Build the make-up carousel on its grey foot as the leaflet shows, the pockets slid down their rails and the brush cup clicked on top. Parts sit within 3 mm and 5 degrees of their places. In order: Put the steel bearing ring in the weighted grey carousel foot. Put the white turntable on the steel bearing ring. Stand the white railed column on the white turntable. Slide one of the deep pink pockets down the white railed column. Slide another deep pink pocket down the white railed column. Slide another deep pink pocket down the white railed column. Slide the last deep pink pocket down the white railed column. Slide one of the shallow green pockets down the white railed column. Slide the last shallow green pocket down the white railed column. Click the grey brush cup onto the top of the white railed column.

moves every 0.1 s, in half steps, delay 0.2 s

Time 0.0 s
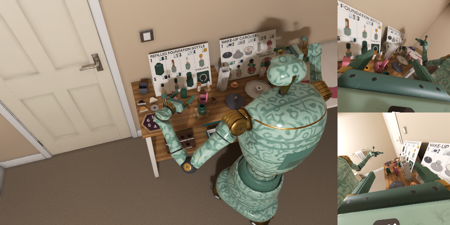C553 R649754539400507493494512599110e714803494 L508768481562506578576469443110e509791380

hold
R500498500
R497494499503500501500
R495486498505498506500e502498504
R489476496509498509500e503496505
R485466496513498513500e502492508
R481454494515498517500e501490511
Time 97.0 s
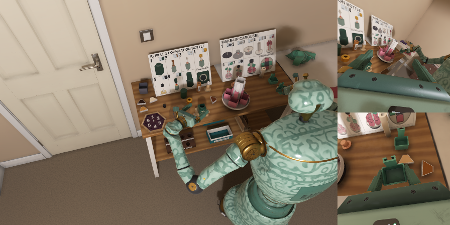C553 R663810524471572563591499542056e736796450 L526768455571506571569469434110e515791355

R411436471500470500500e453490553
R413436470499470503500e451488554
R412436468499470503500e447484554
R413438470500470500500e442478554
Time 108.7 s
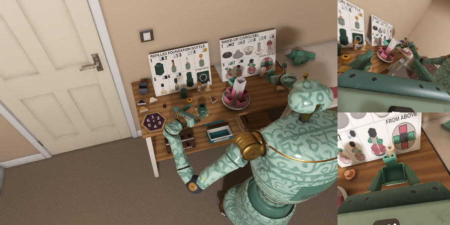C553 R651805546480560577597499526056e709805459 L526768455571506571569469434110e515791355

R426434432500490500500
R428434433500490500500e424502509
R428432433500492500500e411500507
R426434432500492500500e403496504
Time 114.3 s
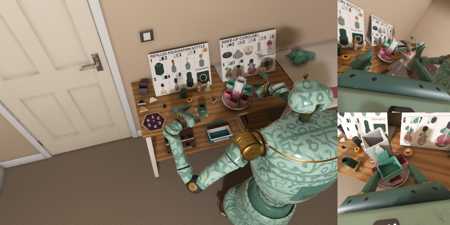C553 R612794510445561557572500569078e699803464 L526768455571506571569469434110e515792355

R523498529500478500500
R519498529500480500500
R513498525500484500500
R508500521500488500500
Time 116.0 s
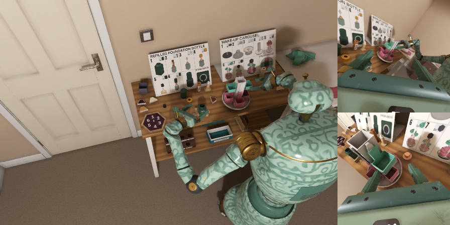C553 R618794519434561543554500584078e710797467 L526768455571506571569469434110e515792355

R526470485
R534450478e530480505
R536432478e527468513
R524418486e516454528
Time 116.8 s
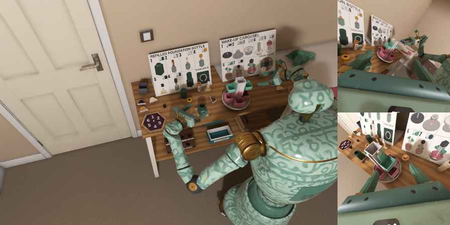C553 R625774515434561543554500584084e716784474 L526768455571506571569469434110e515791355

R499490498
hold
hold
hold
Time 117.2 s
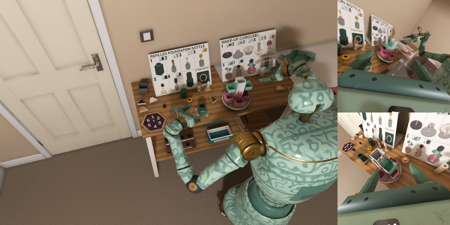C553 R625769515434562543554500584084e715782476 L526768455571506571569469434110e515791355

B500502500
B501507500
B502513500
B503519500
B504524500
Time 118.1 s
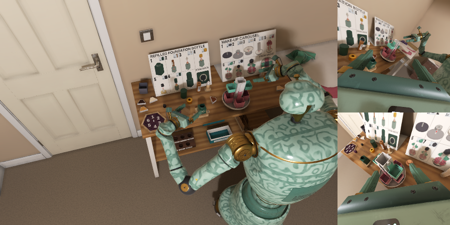C553 R611769513434561543554500584084e701782474 L511768454571506571569469434110e500791354

B508548499
B508552500
B508556500
B509559500
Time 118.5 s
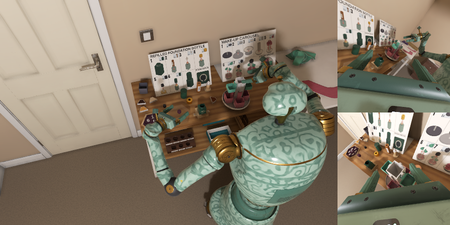C553 R591769511434561543554500584084e681782472 L491768452571506571569469434110e480791352

B509561500
B510564500
B510566499
B511567499
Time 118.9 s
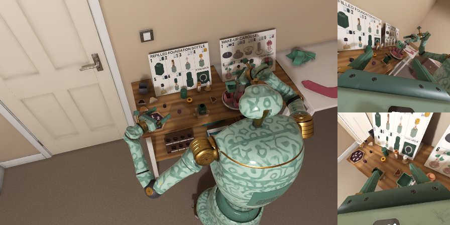C553 R568769509434561543554500584084e655782470 L469768450571506570569469434110e454791349

B511569500
B511570500
B510570500
B510570500
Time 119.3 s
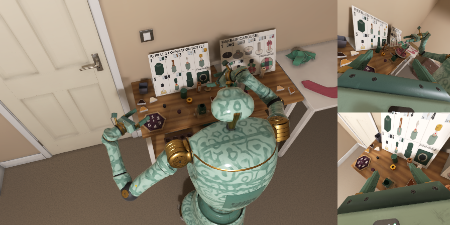C553 R539769507434561543554500584084e625782467 L440768447571506570568469434110e425791347

B511569500
B511567499
R503500501 B510567499
B510564500
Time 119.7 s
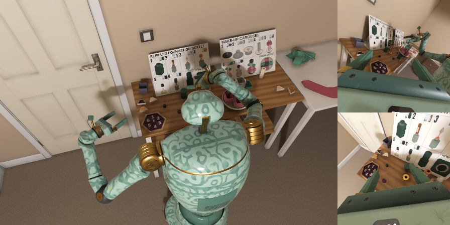C553 R510769504434561543554500584084e596782464 L410768444571506570568469434110e396791344

B510562500
B509559500
B509556500
B508552500
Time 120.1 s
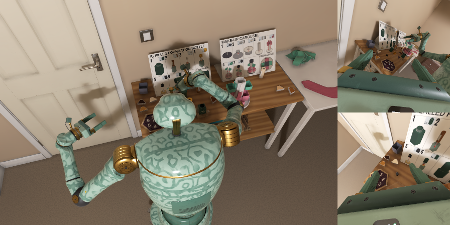C553 R483769501434561543554500584084e570782462 L383768442571506570568469434110e369791342

B507549500
B507544500
B506540500
B505535499
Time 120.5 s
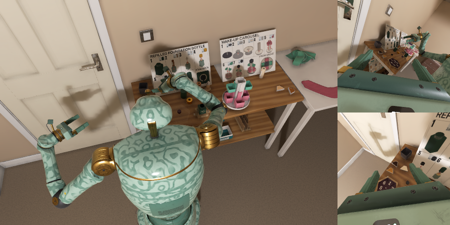C553 R461769499434562543554500584084e549782460 L361768440571506570568469434110e348791340

B505530499
B504524500
B503519500
B502514500
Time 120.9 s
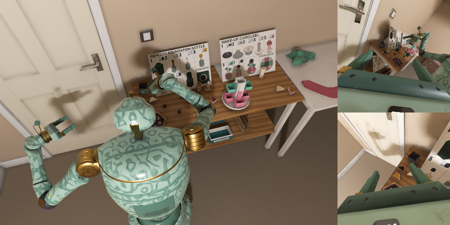C553 R446769498434562543555500584084e536782458 L346768439571506570568469434110e335791339

B501509500
hold
hold
hold
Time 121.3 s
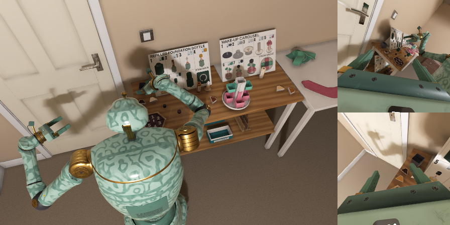C553 R441769497434562543555500584084e532782458 L342768438571506570568469434110e331791338

hold
hold
hold
R497512513500508500500
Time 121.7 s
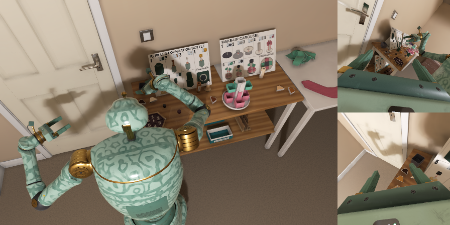C553 R442769497434561543555500584084e532782458 L342768438571506570568469434110e331791338

R495526530501518502500
R491542545503528501500
R491552554503534501500
R490558561503538501500
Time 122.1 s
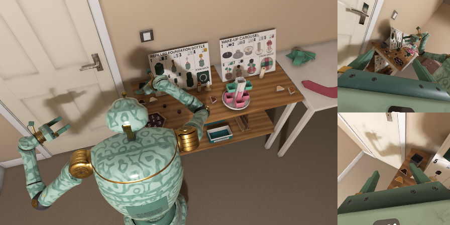C553 R441774503439561551564500577084e529785457 L342768438571506570568469434110e331791338

R490560561503540501500e453538488
R490560561504540500500e449536488
R490558561504540500500e449530488
R490558561505540502500
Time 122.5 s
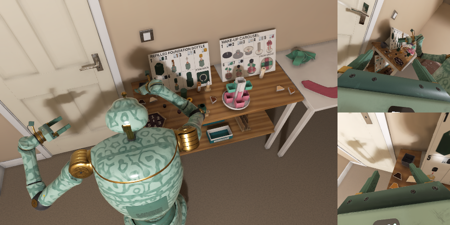C553 R439785514452560564580500560084e520792455 L342768438571506570568469434110e331791338

R490560561504540503500
R492560560503540501500
R494558559504540500500
R493556557504538500500
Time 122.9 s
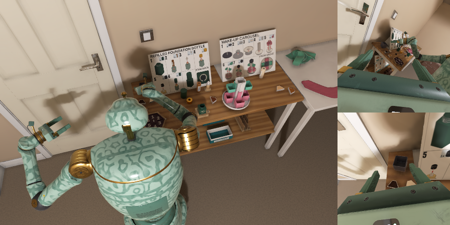C553 R437798528472558576594500535084e508796454 L342768438571506570568469434110e331791338

R491554554504538500500
R492544542503530501500
R495532530503522501500
R499514516503512501500
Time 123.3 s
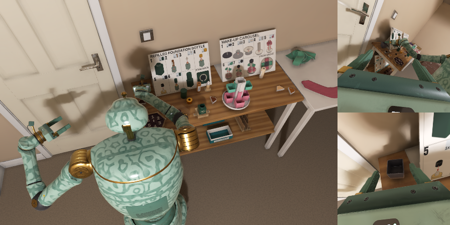C553 R435810540494557582600499508084e495794454 L342768438571506570568469434110e331791338

hold
hold
hold
hold
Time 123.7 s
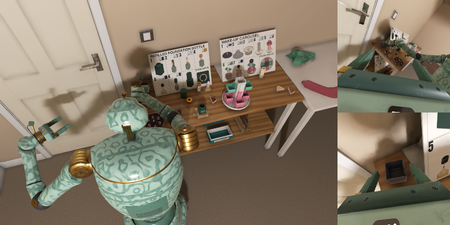C553 R434813543499556583600500501084e492793454 L342768438571506570568469434110e331791338

R501516511
R501534520
R501550529
R502558530
R501550524
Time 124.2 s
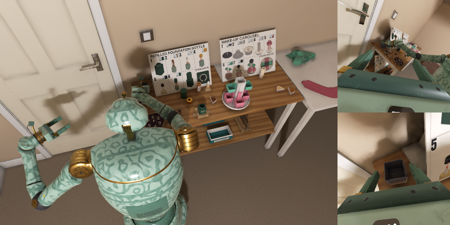C553 R434818546499556583600500501084e491792455 L342768438571506570568469434110e331791338

R499536516
R500516509
hold
hold
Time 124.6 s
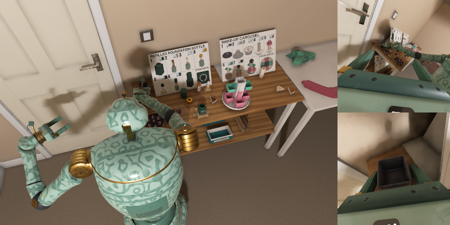C553 R434827551499556583600500501084e487789455 L342768438571506570568469434110e331791338

R499500498
hold
R499500498500500500460
R502498499500500500460
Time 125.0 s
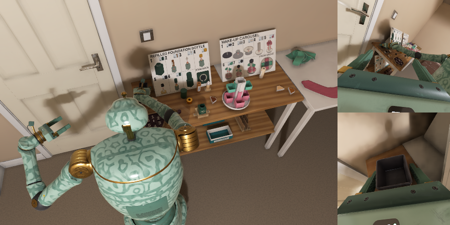C553 R434828551499556583600500501084e487789455 L342768438571506570568469434110e331791338

R502498499500500500460
R502498499500500500460
R500498500500500500490
R500498500500500500490
R499486498500500500490
R499464498
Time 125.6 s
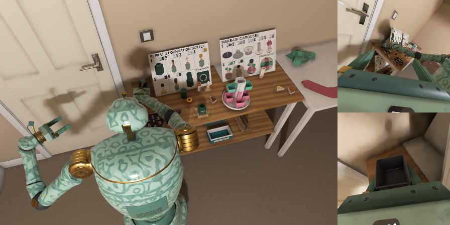C553 R434828551499556583600500501060e487789455 L342768438571506570568469434110e331791338

R501440488500504500500
R503422467500512500500
R516414452500522500500
R536416446502530499500
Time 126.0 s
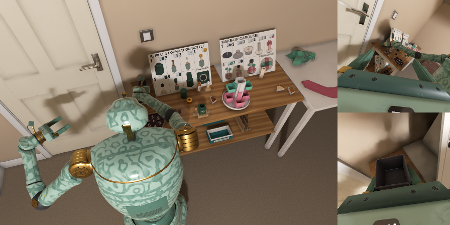C553 R434819549501556583600500499060e489790455 L342768438571506570568469434110e331791338

R562428453502532499500
R588444467501532497500
R607458482499532498500
R612468491499532498500
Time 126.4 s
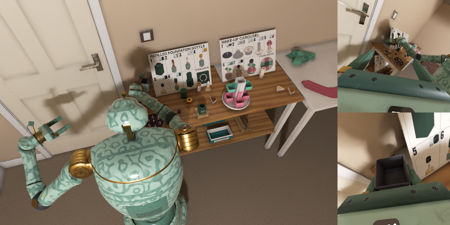C553 R443803539516556582598501480060e490795452 L342768438571506570568469434110e331791338

R614472494501530497500
R613472492502528499500
R616472491500528500500
R614470492499530498500
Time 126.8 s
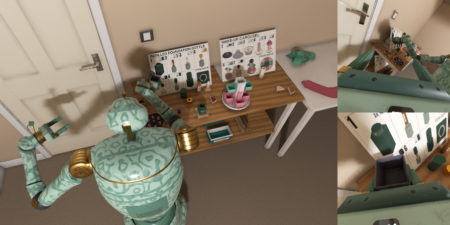C553 R467796537533556576592500460060e496799450 L342768438571506570568469434110e331791338

R615470493499530498500
R613470492501530497500
R612472491502528499500
R614472490500528500500
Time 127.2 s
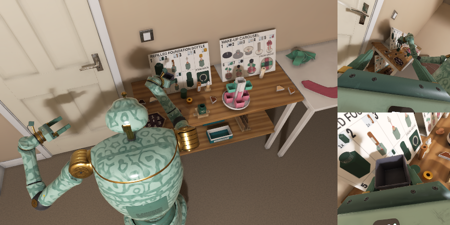C553 R490790535548556568582500443060e502800450 L342768438571506570568469434110e331791338

R614470492499528498500
R612470491499528498500
R612470491500528500500
R609472490502528499500
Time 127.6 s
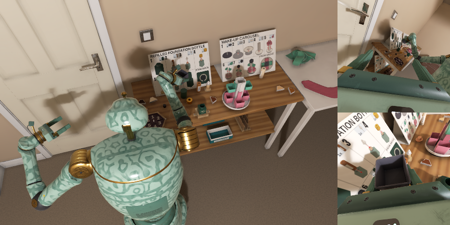C553 R514784533560556557569500427060e508798451 L342768438571506570568469434110e331791338

R609472490501528497500
R609470490499528498500
R609468490500528500500
R606470489500528500500
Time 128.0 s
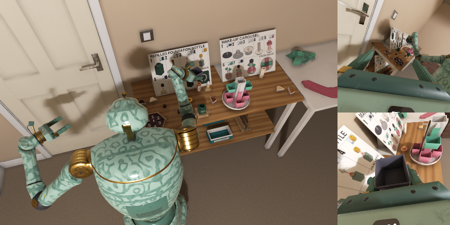C553 R537779531571555544553500415060e515794454 L342768438571506570568469434110e331791338

R606470489502528499500
R608470488502526499500
R606472489500526500500e553458511
R605472490500526500500
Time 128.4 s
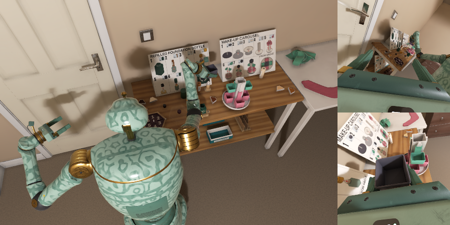C553 R563772529579555527532500405060e524787458 L342768438571506570568469434110e331791338

R586484493501522497500
R555504494501512497500
R528512497502506499500
R510508497
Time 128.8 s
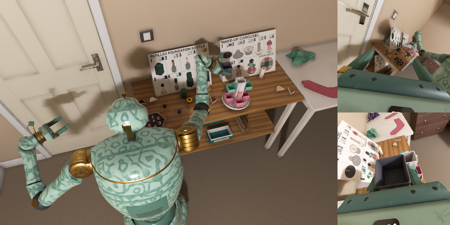C553 R580769527582555514517500402060e533779459 L342768438571506570568469434110e331791338

R502502499500500500500
hold
hold
R512500492
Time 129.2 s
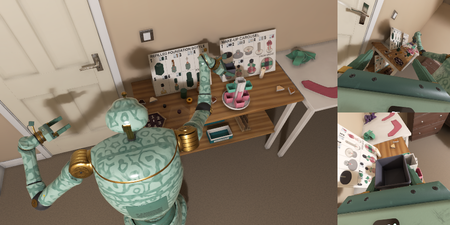C553 R582771527582555513516500401060e533780459 L342768438571506570568469434110e331791338

R526500485
R535502480501498502500
R537502479
R537502479
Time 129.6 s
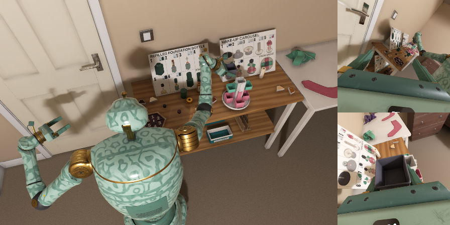C553 R587771525582555514517500401060e537781457 L342768438571506570568469434110e331791338

R537500479
R537502479500498500500
R537502479
R535502480
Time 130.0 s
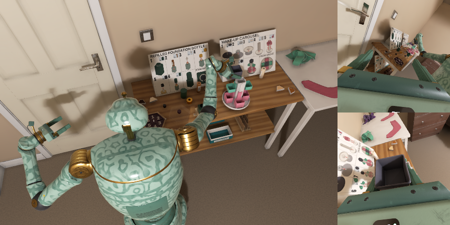C553 R594772521582555515518500402060e542782453 L342768438571506570568469434110e331791338

R531502482
R519504488500498500500
R506506495
R499508498
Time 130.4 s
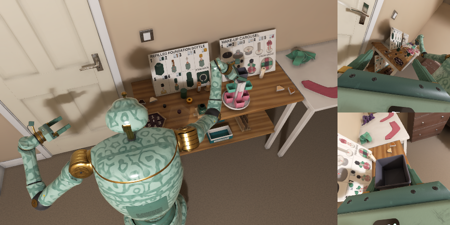C553 R600773517582555515518500402060e546783449 L342768438571506570568469434110e331791338

R499510498
R500512500
R500514500
R499514498
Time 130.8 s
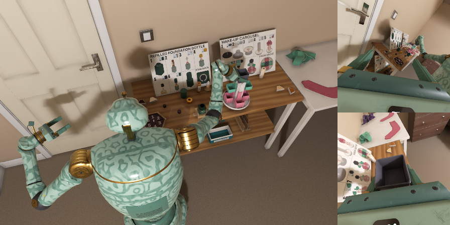C553 R601775517582555516519500402060e547784448 L342768438571506570568469434110e331791338

R499514498
hold
hold
R503510501
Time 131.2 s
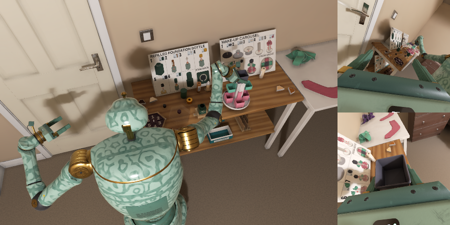C553 R600776517582555516519501402060e547785447 L342768438571506570568469434110e331791338

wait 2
R501514502
R501516502
R501522502
R501528502
R503528501499500503500
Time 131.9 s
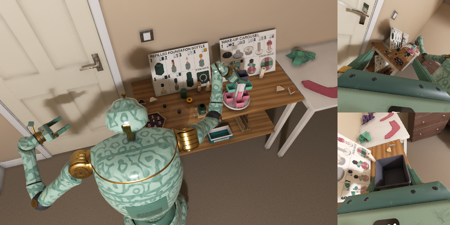C553 R600777517582555516519501402060e547786447 L342768438571506570568469434110e331791338

R504526503
R504516504
R503506505
R504496503
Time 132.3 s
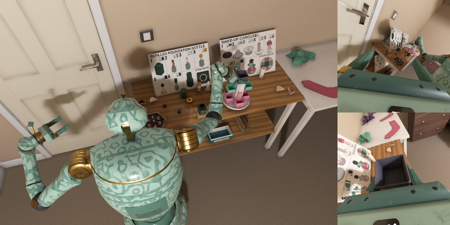C553 R600777516582555516518502402060e547786447 L341768438571506570568469434110e331791338

R501488502
R502486499
hold
hold
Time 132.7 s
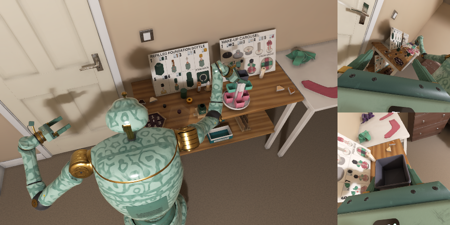C553 R601776517581556516519500402060e546784448 L342768438571506570568469434110e331791339

hold
R499502498
R499506498
R500506500500494500500
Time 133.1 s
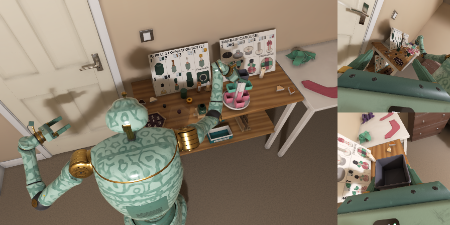C553 R601775517581556516519501402060e546785448 L342768438571506570568469434110e331791338

R501502502500488500500
R499500503500484500500
R499500503502486499500
R500500500502492499500
